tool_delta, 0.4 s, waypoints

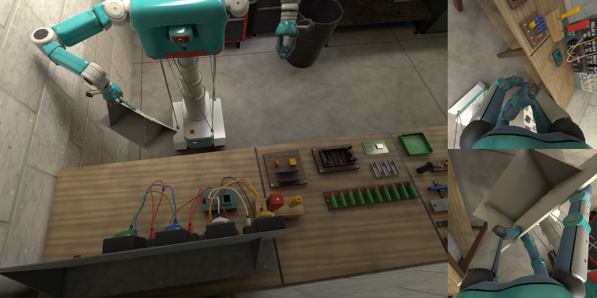R -488 915 668, 7 99 12, 49 -14 86, 0, tips 0 -9 123, 92 0 112, 0 1 122, -88 0 115. L 253 694 739, -1 78 -63, 32 -59 -74, 0, tips 0 -22 80, 6 0 122, 0 8 98, -6 0 122. Base. Camera 1860, 1 91 42, 100 -1 0

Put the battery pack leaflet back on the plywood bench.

R501512411499504470500t500529474i495500504m500477482r506500504 L500500500t500499505i500500499m500509489r500500500 B500500500
